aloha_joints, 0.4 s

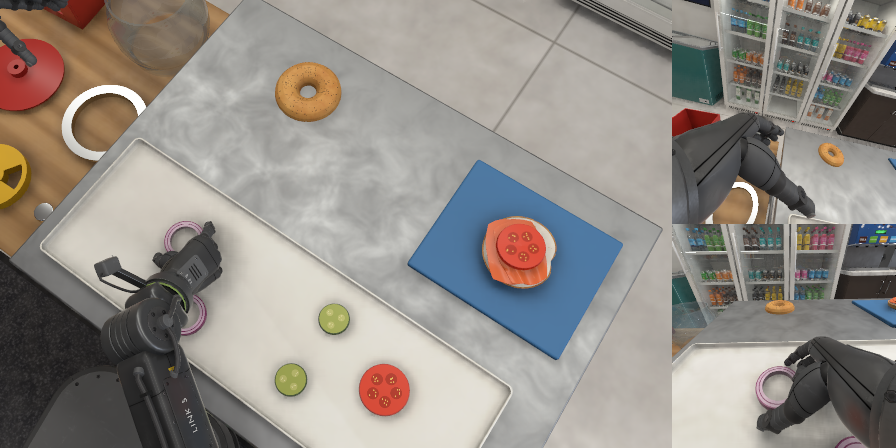R joints -4 37 -34 128 -6 -59 98, 428 -117 896, 32 56 -76, 87 -50 -1, 48, tips 12 -3 104, 12 80 106, 6 37 62, -8 34 55, -18 33 50. L joints 55 49 -51 117 52 -57 95, 553 92 1118, 13 -77 -63, -96 -24 10, 81, tips 13 10 103, 18 -89 104, 3 -89 105, -11 -90 102, -24 -88 86. Torso joints 786. Base. Camera 254 -452 1765, 31 16 -94, 42 -91 -1
[0.962, 0.863, -0.892, 2.036, 0.912, -1.001, 1.651, 1.00, 0.013, 0.010, 0.103, 0.018, -0.089, 0.104, 0.003, -0.089, 0.105, -0.011, -0.090, 0.102, -0.024, -0.088, 0.086, -0.075, 0.641, -0.591, 2.241, -0.097, -1.034, 1.705, 0.60, 0.012, -0.003, 0.104, 0.012, 0.080, 0.106, 0.006, 0.037, 0.062, -0.008, 0.034, 0.055, -0.018, 0.033, 0.050, 0.786, 0.000, 0.000, 0.000]

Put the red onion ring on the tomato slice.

[0.962, 0.863, -0.893, 2.035, 0.912, -1.000, 1.650, 1.00, 0.013, 0.010, 0.103, 0.018, -0.089, 0.104, 0.003, -0.089, 0.105, -0.011, -0.090, 0.102, -0.024, -0.088, 0.086, -0.075, 0.635, -0.594, 2.233, -0.102, -1.029, 1.705, 0.45, 0.012, 0.006, 0.105, 0.013, 0.074, 0.106, 0.006, 0.037, 0.062, -0.008, 0.034, 0.054, -0.018, 0.033, 0.050, 0.786, 0.000, 0.000, 0.000]
